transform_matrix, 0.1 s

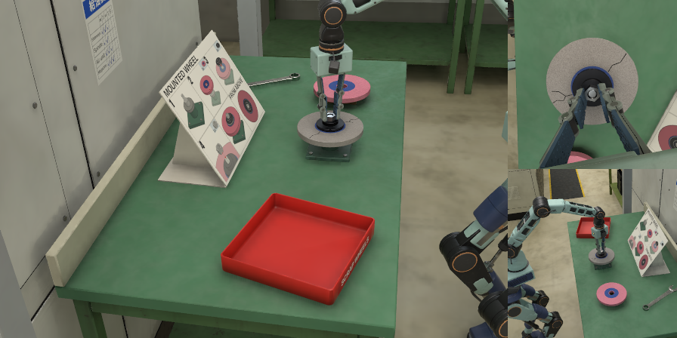R 555 -201 121, 0 -1 -100, 100 8 0, 23. Base. Camera 981 1288 935, -12 -83 -54, -98 17 -5
matrix: -0.082 0.997 0.001 0.555 0.997 0.082 -0.007 -0.201 -0.007 0.000 -1.000 0.121; gripper: 0.023
base: 0.000 0.000 0.000

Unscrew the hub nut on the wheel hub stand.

matrix: -0.518 0.855 0.001 0.555 0.855 0.518 0.003 -0.200 0.002 0.002 -1.000 0.121; gripper: 0.000
